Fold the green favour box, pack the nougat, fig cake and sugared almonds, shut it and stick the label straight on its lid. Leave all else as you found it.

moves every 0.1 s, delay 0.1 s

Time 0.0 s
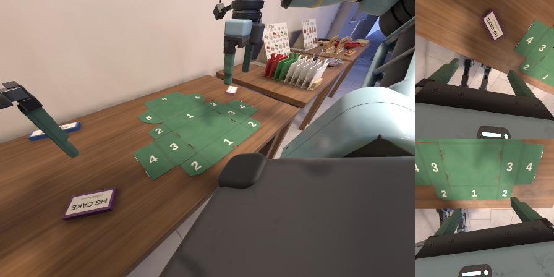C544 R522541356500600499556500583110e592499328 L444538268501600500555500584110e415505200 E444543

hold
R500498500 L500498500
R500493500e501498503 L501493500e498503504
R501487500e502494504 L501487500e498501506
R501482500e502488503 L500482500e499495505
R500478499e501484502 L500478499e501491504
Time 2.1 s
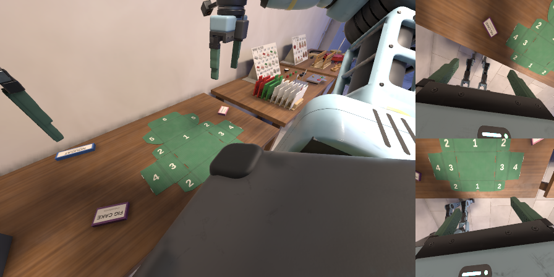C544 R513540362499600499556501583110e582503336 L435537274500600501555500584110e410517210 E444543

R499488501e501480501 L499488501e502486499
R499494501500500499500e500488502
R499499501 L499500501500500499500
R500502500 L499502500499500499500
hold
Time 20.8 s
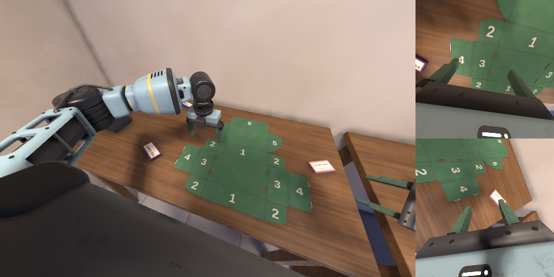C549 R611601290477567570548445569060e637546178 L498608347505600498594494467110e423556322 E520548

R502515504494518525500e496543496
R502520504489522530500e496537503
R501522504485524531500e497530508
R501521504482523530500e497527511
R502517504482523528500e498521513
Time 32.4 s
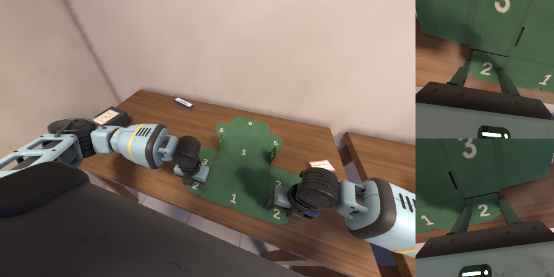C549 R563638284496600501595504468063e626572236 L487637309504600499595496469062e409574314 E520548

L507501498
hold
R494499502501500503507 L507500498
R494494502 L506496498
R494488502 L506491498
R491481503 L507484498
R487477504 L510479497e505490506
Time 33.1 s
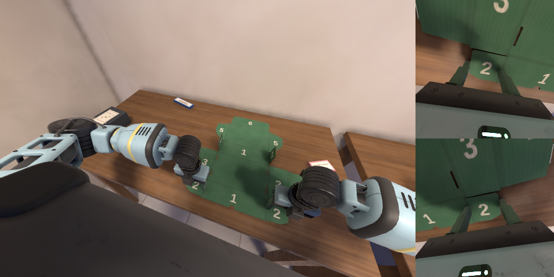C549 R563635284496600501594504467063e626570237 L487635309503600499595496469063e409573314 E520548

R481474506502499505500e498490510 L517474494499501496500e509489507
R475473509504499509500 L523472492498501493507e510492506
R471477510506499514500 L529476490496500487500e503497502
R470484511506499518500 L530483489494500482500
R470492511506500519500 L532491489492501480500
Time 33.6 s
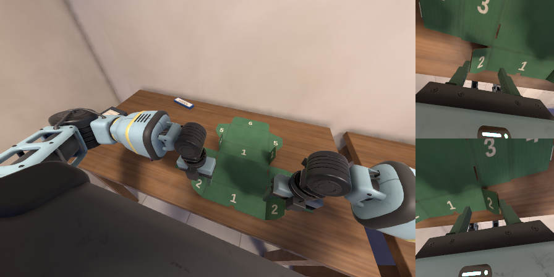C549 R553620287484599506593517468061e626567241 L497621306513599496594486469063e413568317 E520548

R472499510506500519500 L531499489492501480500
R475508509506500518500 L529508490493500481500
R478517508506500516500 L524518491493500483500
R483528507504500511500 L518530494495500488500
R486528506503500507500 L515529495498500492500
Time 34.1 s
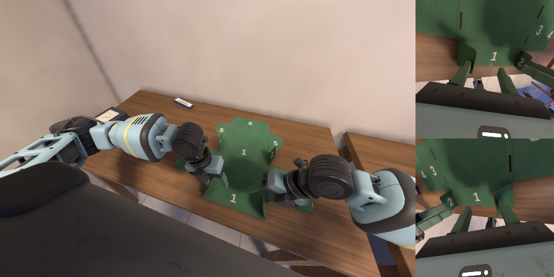C549 R539623291456588515584547472060e624576236 L510622301543589485585454472060e410577312 E520548

R491526503 L510526496499500496500
R496519501 L505519498
R499510501 L502510500
R500503500 L500504500
R503492499e504493501 L497494501e497493503
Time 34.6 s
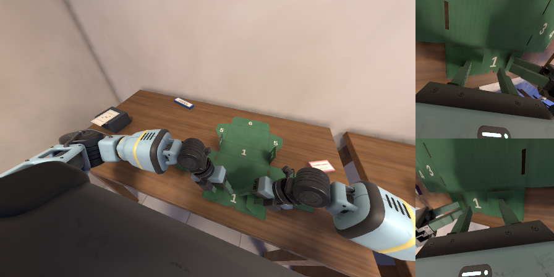C549 R536632293452586516582550473059e623581236 L514631300547587484582450472059e412582311 E520548

R508480497499500499500 L492482503500500501500
R517472494498500495500 L482473507502500505500
R526472490497500490500 L473472509504500510500
R536480488495500486500 L464480513505500514500
R543489487494500484500 L458488517505500516500
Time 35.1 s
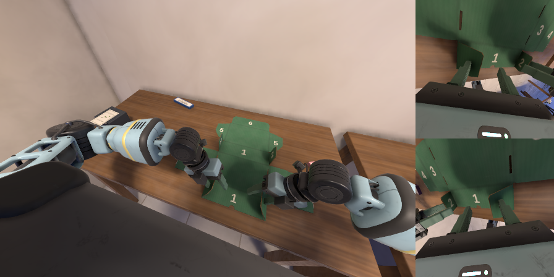C549 R545620289462591513587540471060e628570234 L505620303538592488587460471060e406572313 E520548

R548496491495500486500 L457495524505501515500
R552500497496500489500e512483483 L458499530504501511500
R554504505496500492500e510486483 L461503537503500509500
R553506512497500493500e506491488 L466507543502500507500
R550512520498500493500e502496497 L474513547502500507500
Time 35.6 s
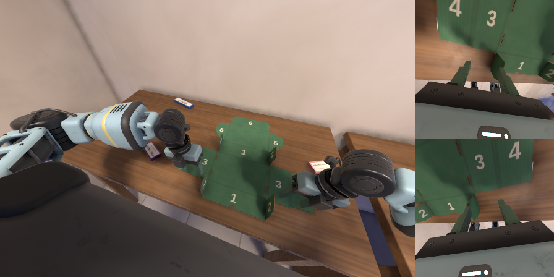C549 R572619289482598506593519468060e633562226 L483619319517598495593482468060e396564311 E520548

R546518526498500493500 L480517549502500507500
R540523527498500493500 L486522546503500507500
R533527524498500494500 L489526540503500506500
R519528514 L494528523e509506503
R507526505 L498526507
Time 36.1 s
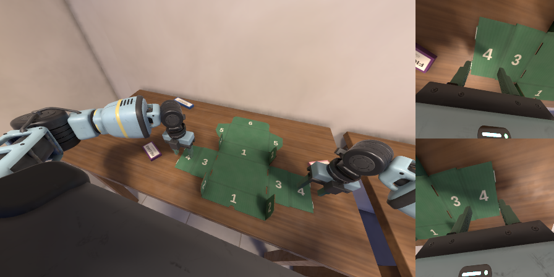C549 R594630301493600502595507468060e631565231 L473630342506600498595494468060e400566312 E520548

R500521500 L500520499
R499515499 L500515499
R499508500 L501508500
hold
hold
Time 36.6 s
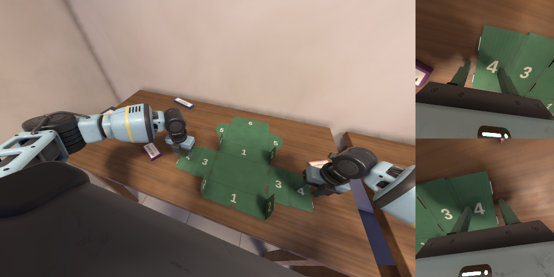C549 R595638302494600502595506468060e630568232 L473637343505600499595495468060e401569312 E520548

R496503502 L506503499
R492501505 L511501498
R488501506 L514501497
R487501506 L514501496
L509501497
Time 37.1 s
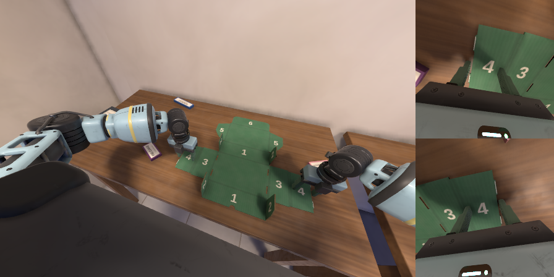C549 R592638303495600501595505468062e628568234 L476637342504600499595496468062e404569313 E520548

hold
L508501497
hold
R492500502501499502506 L508500497
R492495502 L507495497
R492489503 L507489497
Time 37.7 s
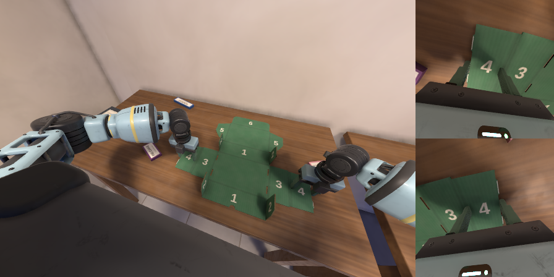C549 R592637303497600501595503468063e628568234 L476636342504600499595496468064e404569313 E520548

R489481504 L509482497499500498506
R486476504e501490504 L513477495
R480474506501500504500e499489507 L519474493499501496500
R475476508502499506500 L524476491498501494500
R470479509504499511500 L529479489496501490500
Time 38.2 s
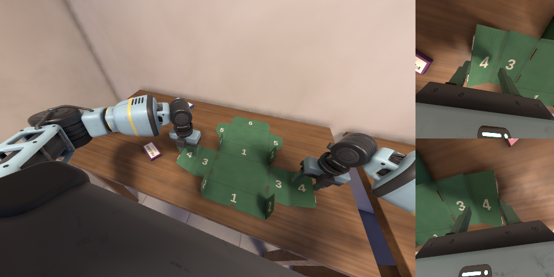C549 R588625305495600502594505468063e628563237 L481624341505600498595495469063e406565316 E520548

R472484509505499514500 L528484489495501487500
R492492502502499508500 L509492496497501491500
R516501493500500500500 L484501505500501499500e485495496
R531513489499501496510 L469513511501500504510
R533525488498500494500 L467524511502500506500
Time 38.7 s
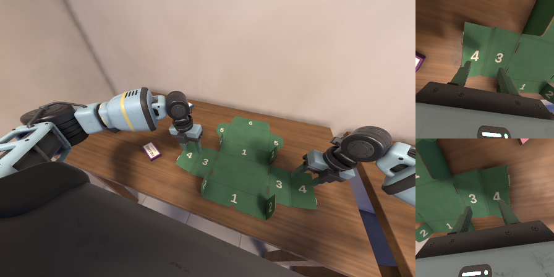C549 R589621304488599504594513468066e630563232 L479621341512599496594488468068e402563313 E520548

R523534492498500495494e501506493 L478534507502500505492
R509535497499500497500e497508500 L491535503
R494525503 L506525498
R484509505500500502500 L515509495499500499500
R482488506502500505500 L518489494498500495500
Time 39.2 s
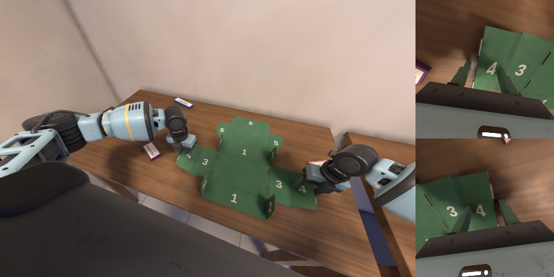C549 R591635303491600502594509468060e629567233 L477635342508600497594492468060e403568313 E520548

R483474506503500507500 L517474493498500492500
R482473506503500509500 L517473493497500491500
R482483506503500508500 L517483494497500492500
R482501506 L519501494
R482517507499500500500 L519517493500500501500
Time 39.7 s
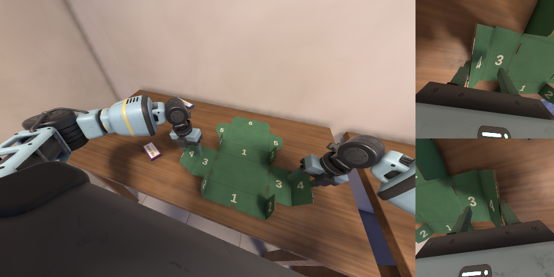C549 R582627306480598507593522469060e629567234 L486626339521598493592478469060e404568313 E520548

R482529506497500493500 L518528494503500508500
R483532506496500487500e480509529 L517531495505500513500e535509510
R487521504496500489500 L513521496504500510500
R492506503 L508506498502500505500
R494496501500500499500 L504496498
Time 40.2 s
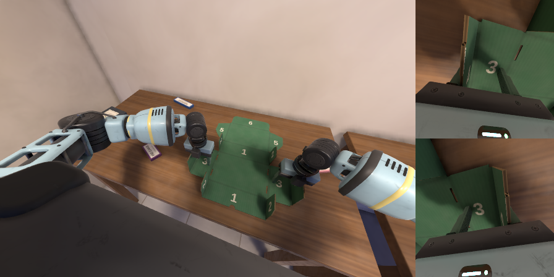C549 R575637309494600502595506468062e621570244 L493637336505600498595495468062e417571317 E520548

R494490502 L505491498
R493482503 L507483498
R490477503 L509478497
R486475504 L513475495
R482475506 L518474494
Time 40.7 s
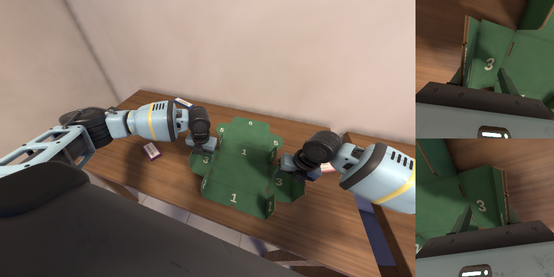C549 R572628310495600502595505468061e621567247 L496628335505600498595495468061e419568318 E520548

R477477508501500504500 L523477492499500496500
R473481509502500507500 L527481491498500493500
R472487510503500508500e493498509 L528488490497500492500e512498503
R473492510503500507500 L527493490497500493500
R478497508502500505500 L522497493
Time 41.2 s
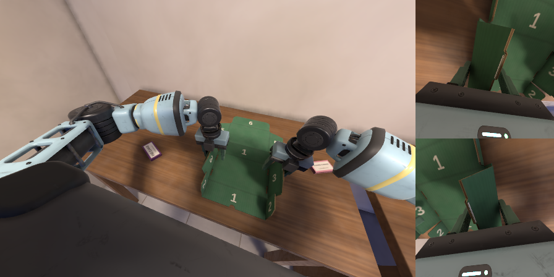C549 R558619314485599505594515468060e617565252 L510619330514599495594485469060e426566320 E520548

R486500505 L514500495499500498500
R502501499 L498500501
R520501493 L481501507500500499500
R535505488 L466505512
R543507485 L458507514
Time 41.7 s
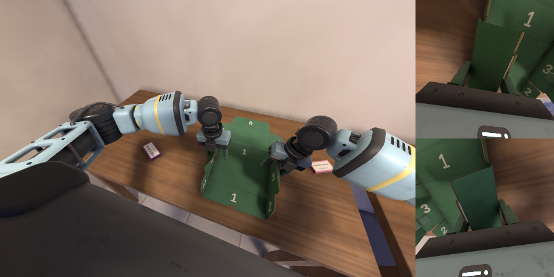C549 R563620313483598506593518468060e620566248 L505619332516599494593483469060e421567319 E520548

R543496485e522491472 L457496514
R536480487 L463480513
R524464492 L476465509e480479498
R513458495 L488458505
R505464498 L495464502
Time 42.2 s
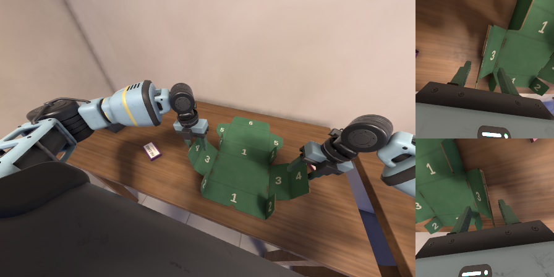C549 R579607307483598506593518468060e629559238 L489607338517598495593482468060e407560317 E520548

R502476500 L498476501
R500489501 L500489500
hold
hold
R500500500
R499500499500498499540 L502500500500500500540
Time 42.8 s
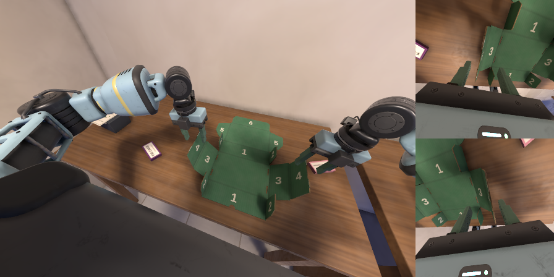C549 R580601307483598505593518468060e629556238 L488600337517598494593483469060e407557317 E520548

R495500496501491498540 L511501497501500501540
R490501493501483498540 L524502494501500503540
R487502490502476497529 L538502490501500505532
R485502488503471495500e498497504 L547503488502500506500
R483501487503469495500e497496506 L551503486503500506500
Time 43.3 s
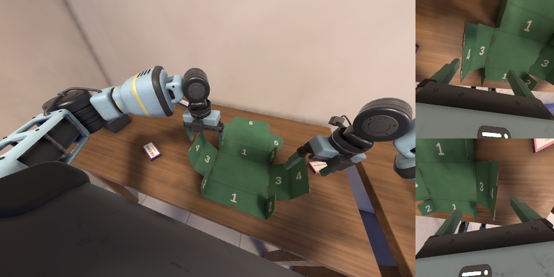C549 R574601303487599503599513503110e628556240 L504601334510599496594489468110e423557322 E520548

R482500488502468495500e496497507 L551504486503500506500
R483501488502468495500 L548511487502500506500
R484501488503469495500 L543520489502500505500
R483502487502469496500 L530536492502500503500e534513495
R483501488502469496500 L516546496e516519494
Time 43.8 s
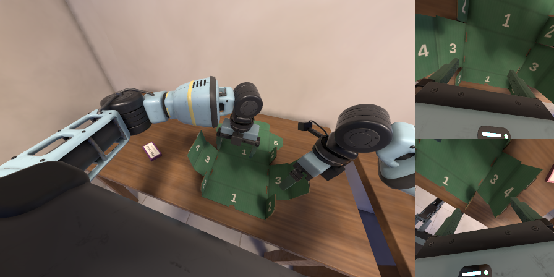C549 R565602296494600502581504559110e625555244 L527611328500600500595500468110e451559322 E520548

R483502489503468495500 L505553499e505525494
R485504491503469495500 L501551500e501525494
R487510491502471496500 L499543499e500521494
R488514492502474496500 L501529500500500499500
R490529493501484498500 L501521500
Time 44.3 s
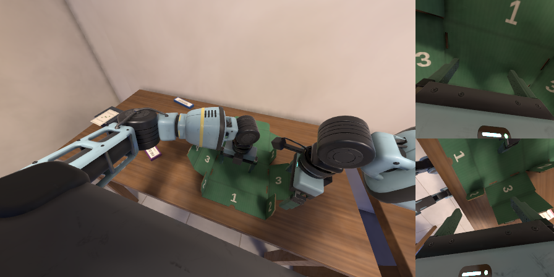C549 R557606291501600505536495593110e623556248 L529635327500600500595500468110e453571318 E520548

R493544495 L499518500
R496549497e497523498 L499511500
R499548499500501500500e497521497
R500537501
R501523502
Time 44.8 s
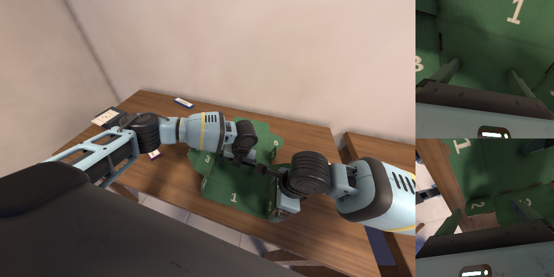C549 R555629289501600505532495595110e621568247 L529637328501600500595500468109e454572318 E520548

R502508505
R504494509
R504483512
R505479513
R507479517
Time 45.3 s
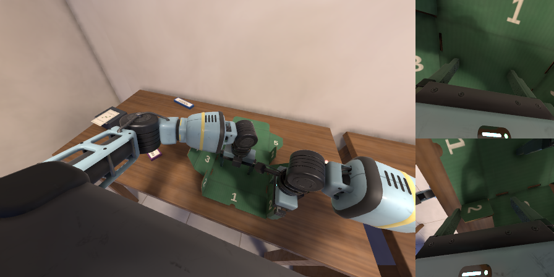C549 R557626293501600504532496595110e621566248 L529637328501600501595500468109e454572318 E520548

R508480520
R508483523
R509485526
R510491528503500499500
R511494530505500498500
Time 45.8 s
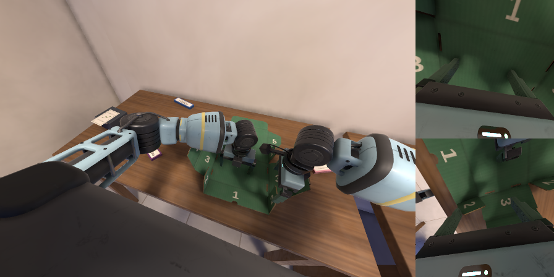C549 R560617303501600504532496595110e619561252 L530637328501600501595500469109e454572318 E520548

R511499530506500498500e496494507
R510503530507501498500
R509507529507501497500
R508511527507500497500
R506513520
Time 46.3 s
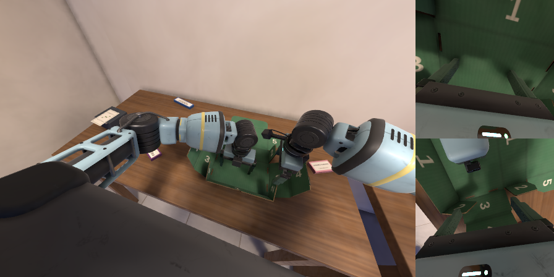C549 R564615318504599512532487594109e616559256 L530637328501600501595500469109e454572318 E520548

R504511512
R504499504500500500500
R505489502497500501500
R510487519495500502500
R513494536492500503500
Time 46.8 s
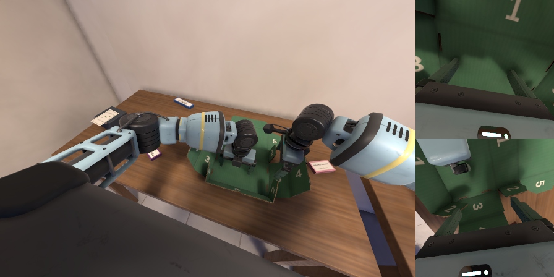C549 R567613323502600508532492595110e614558258 L529637328501600501595500469109e453572318 E520548

R513506539492500503500
R512517535493500503500
R508531523495500502500
R504543511497500501500e482516508
R501541502
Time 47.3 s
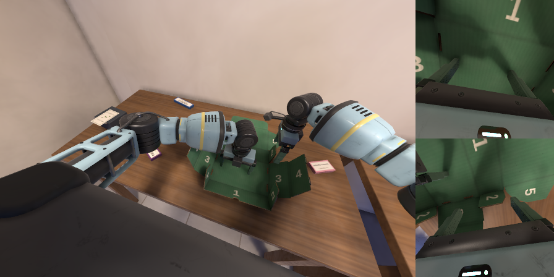C549 R572624337498600495532505595110e600562268 L529637328501600501595500469109e454572318 E520548

R500529500
R500516500500500500500
hold
hold
hold
hold
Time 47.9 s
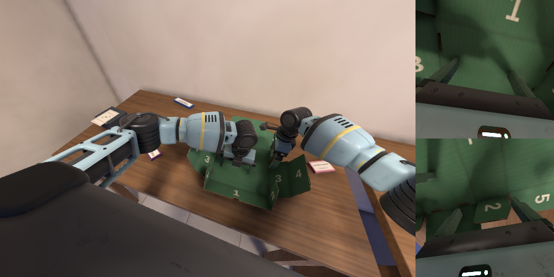C549 R572632337498600495532505595110e598566268 L529637328501600501595500469109e454572318 E520548

hold
R501502502
hold
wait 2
R500501505500499500500
R499500507500498500500
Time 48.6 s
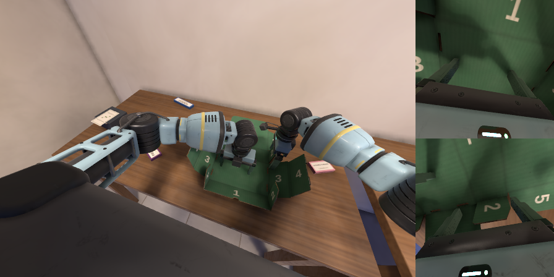C549 R572632338498600495531505595110e597566269 L529637328501600501595500469109e454572318 E520548

R498496502
R498492495499499500500
R498486491
R498482491
R497481489
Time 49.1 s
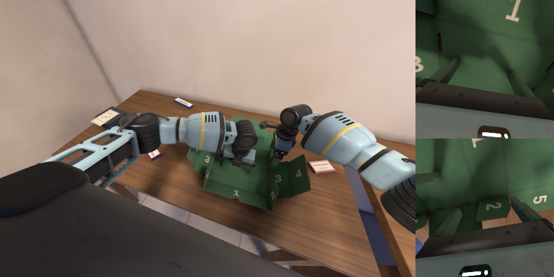C549 R571627336498600495529505595110e600564267 L529637328501600501595500469109e454572318 E520548

R496482486
R495483483499500501500
R494485481497500501500e512491494
R493488478494500502500
R492490477492499502500
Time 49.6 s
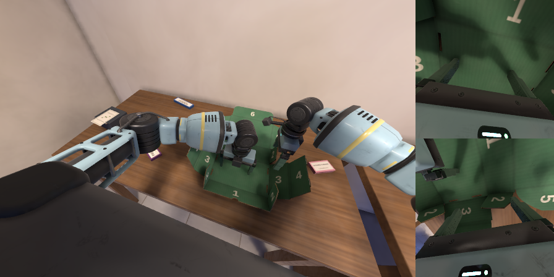C549 R568617328498600494530507595110e607559263 L529637328501600500595500468109e454572318 E520548

R492494476491499503500
R491497476490500503500
R490501476490500503500
R490504477490500503500
R492508480491500503500
